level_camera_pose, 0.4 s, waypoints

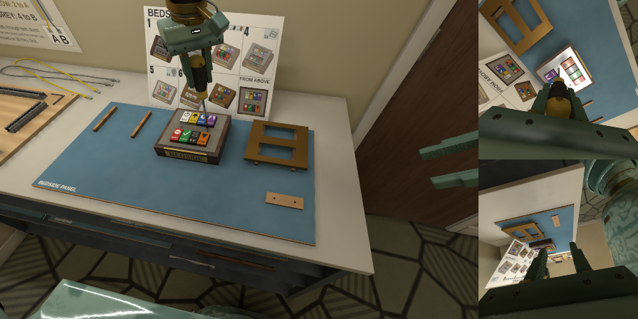R 296 253 184, -69 71 15, -20 1 -98, 44. L -90 259 433, 0 100 2, -86 1 -50, 33. Base. Head 12 52. Camera 474, 0 79 61, 100 0 0
R574563296431571515480501402044 L477565358500600502414501450033 B500500500 E500500

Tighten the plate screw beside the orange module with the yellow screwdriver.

L478567358499600502431501427020
